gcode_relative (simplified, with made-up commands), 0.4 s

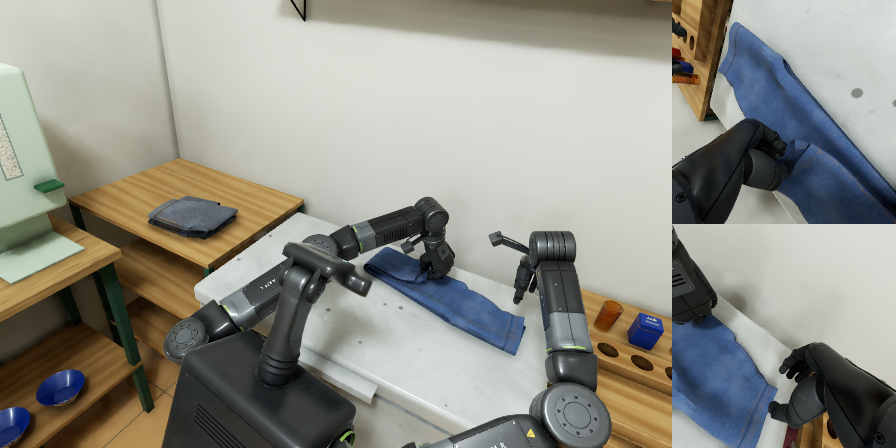R 688 -280 976, -1 0 -100, 99 14 -1, 44, tips 15 18 124, 21 76 125, 4 76 125, -13 77 122, -27 79 110. L 716 -32 895, 36 46 -81, -3 88 48, 0, tips 16 -43 122, 20 -59 125, 4 -57 124, -12 -58 122, -27 -59 109. Base. Camera -181 -325 1577, 70 49 -52, 60 -80 7

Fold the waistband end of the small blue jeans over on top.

T1 G91 G1 X0.0 Y0.0 Z0.0 A0.0 B0.0 C0.0 S43.7
T2 G91 G1 X0.7 Y-15.0 Z10.0 A-2.8 B-1.4 C-0.3 S24.7
T2 M100 (thumb) -0.5 9.2 1.9
T2 M100 (index) 0.4 -7.6 0.4
T2 M100 (middle) -0.1 -6.3 0.1
T2 M100 (ring) 0.0 -5.8 0.0
T2 M100 (little) -0.1 -5.7 0.0
